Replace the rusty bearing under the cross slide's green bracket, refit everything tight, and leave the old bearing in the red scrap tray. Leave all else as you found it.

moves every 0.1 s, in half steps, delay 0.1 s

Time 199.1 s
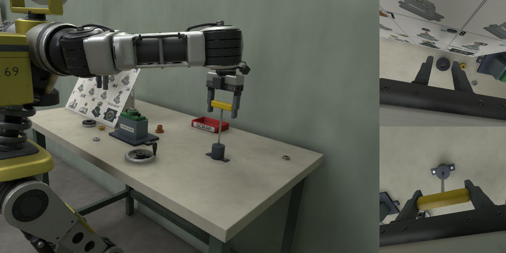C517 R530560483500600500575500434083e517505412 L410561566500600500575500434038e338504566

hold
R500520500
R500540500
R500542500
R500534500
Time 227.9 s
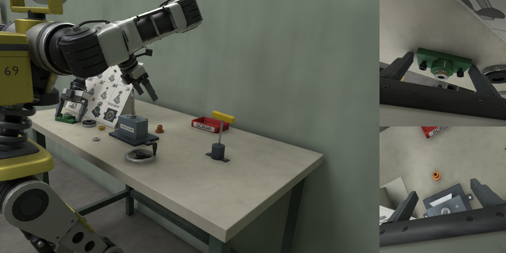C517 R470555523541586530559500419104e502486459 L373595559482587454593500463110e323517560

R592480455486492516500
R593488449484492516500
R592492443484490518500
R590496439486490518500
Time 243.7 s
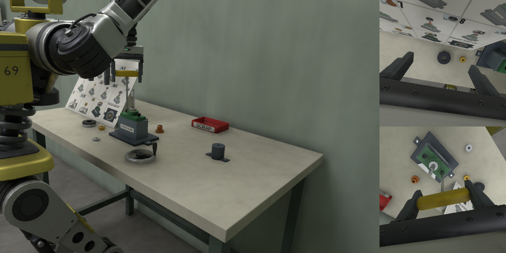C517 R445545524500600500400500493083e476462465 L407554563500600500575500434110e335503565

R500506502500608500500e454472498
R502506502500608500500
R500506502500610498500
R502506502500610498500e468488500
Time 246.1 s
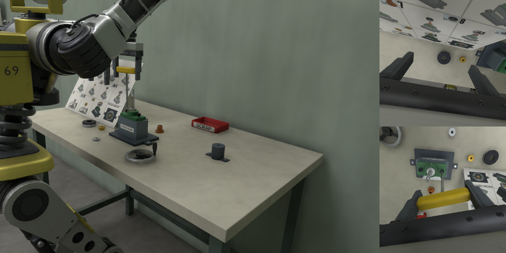C517 R445542524500600500402500521083e484469466 L407554563500600500575500434110e335503565

R500500498500394500500e519526507
R500500498500394500500
R500502498500394500500
R502500498500394500500
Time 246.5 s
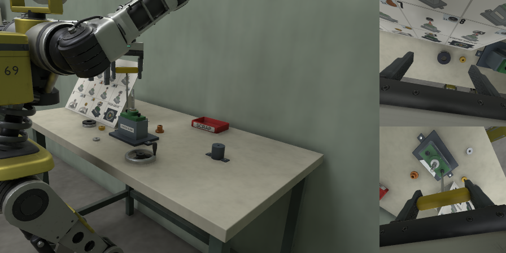C517 R445542524500600500417500444083e489475468 L407554563500600500575500434110e335503565

R502500500500394500500
R500500500500394500500e509522505
R500500500500394500500
R502500500500394500500
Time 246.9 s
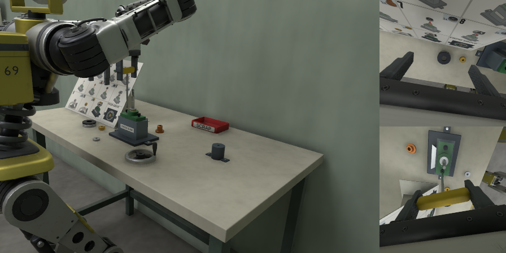C517 R445542524500600500483500401083e492481469 L407554563500600500575500434110e335503565

R502500500500394500500
R502500500500394498500
R500500500500394498500e503516506
R500500500498394500500e501510504
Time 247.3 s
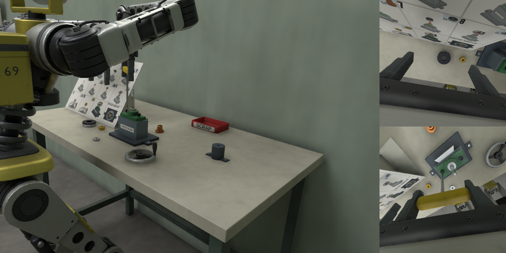C517 R446542524500600500560500420083e494486470 L407554563500600500575500434110e335503565

R502500502500394500500e502508502
R502500502500394500500
R500500502500402500500
R500500502500438500500
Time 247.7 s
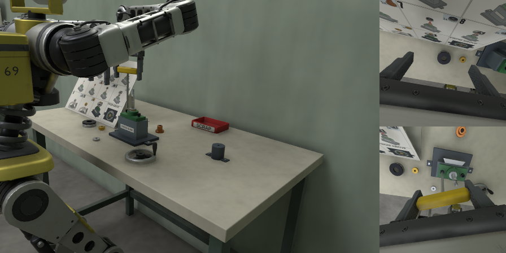C517 R446542524500600500599500487083e494490471 L407554563500600500575500434110e335503565

R500500500
hold
R500498500500500500500
hold
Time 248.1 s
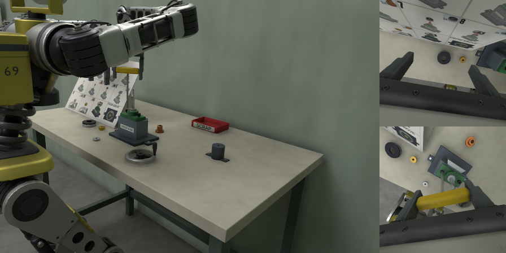C517 R446542525500600500600500505083e494490471 L407554563500600500575500434110e335503565

hold
R498508498
R498514498
R500518498
R500518500
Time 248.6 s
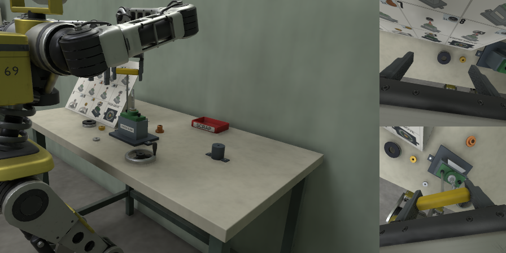C517 R446544524500600500600500505083e495491471 L407554563500600500575500434110e335503565

R500512500
hold
hold
R500508500500544500500e498490498
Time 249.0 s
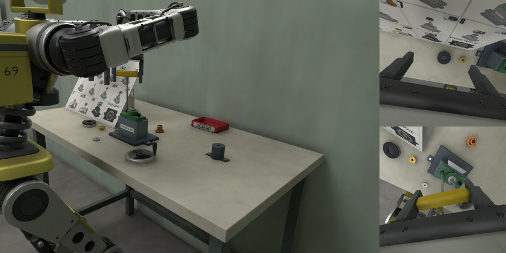C517 R446545524500600500600500505083e495492471 L407554563500600500575500434110e335503565

R500508498500590500500e497480496
R500508498500608500500e495480495
R500508498498610500500e495482495
R498508498498610500500e494482497
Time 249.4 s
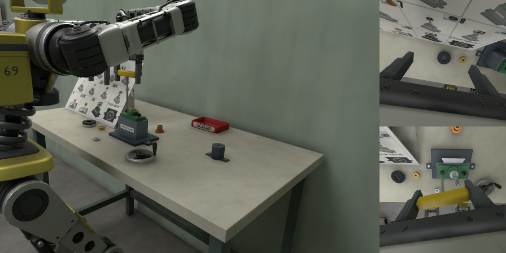C517 R446545524500600500577500436083e494487470 L407554563500600500575500434110e335503565

R498508498500608500500e495480495
R498508498500608500500e493480495
R498508500500610502500e490480497
R498508500498610502500e488478498
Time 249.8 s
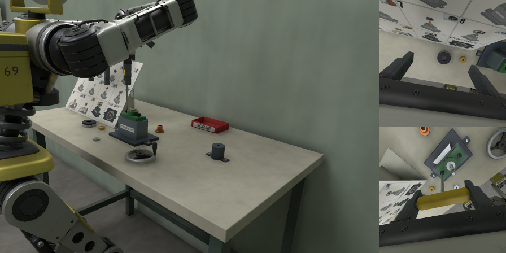C517 R445545524500600500506500400083e492482469 L407554563500600500575500434110e335503565

R498508500500610500500e486476498
R498508500500608500500e486476496
R498508500500608500500e484476498
R498508502500610500500e482474498
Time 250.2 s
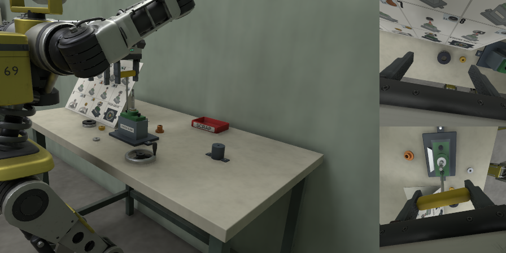C517 R445545524500600500432500427083e489476468 L407554563500600500575500434110e335503565

R498508502500610500500e480474497
R500508502500610500500e478474497
R500508502500610500500e476472497
R500508502500608500500e474472497
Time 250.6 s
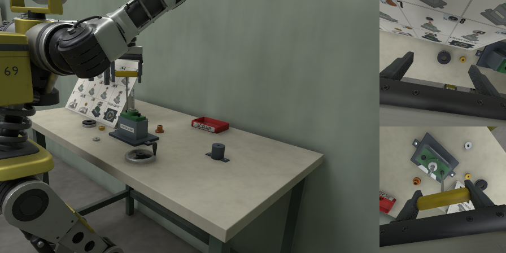C517 R445545524500600500400500501083e484470467 L407554563500600500575500434110e335503565

R500508502500608500500e472472496
R500508502500610500500e470472496
R500508502500610500500e466472498
R502508500500610500500e464472497
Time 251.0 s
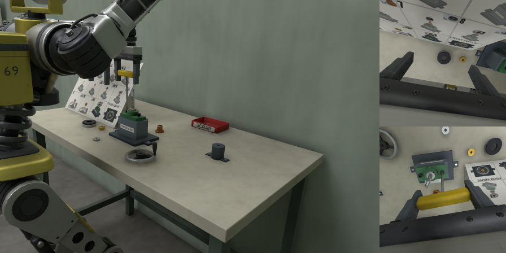C517 R445545524500600500432500573083e478464466 L407554563500600500575500434110e335503565

R502508500500610500500e462472497
R502508500500608500500e458474499
R500508500498608500500
R500508500498610500500
